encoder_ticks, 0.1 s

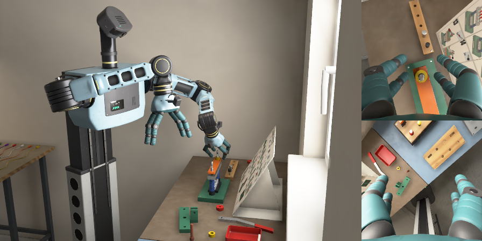R joints 105 44 -86 97 -87 100 -18, 513 -198 1192, 16 -6 -98, -34 -94 0, 112, tips 19 -66 131, 19 66 131, -19 66 131, -19 -66 131. L joints 40 66 -66 122 -134 109 60, 348 366 936, -7 53 -85, 99 12 -1, 51, tips 19 34 131, 19 -33 131, -19 -32 130, -19 32 130. Torso joints 791. Base. Camera 1299 -1157 1581, -59 77 -26, 80 60 -2
3242,2553,1067,3147,1053,3184,1844,112,19,-66,131,19,66,131,-19,66,131,-19,-66,131,2507,2800,1292,3438,528,3292,2726,51,19,34,131,19,-33,131,-19,-32,130,-19,32,130,791,0,0,2048

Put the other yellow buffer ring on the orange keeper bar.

3242,2553,1067,3147,1053,3184,1844,112,19,-66,131,19,66,131,-19,66,131,-19,-66,131,2548,2810,1322,3477,567,3319,2668,51,19,33,131,19,-34,131,-19,-33,130,-19,33,131,791,0,0,2048
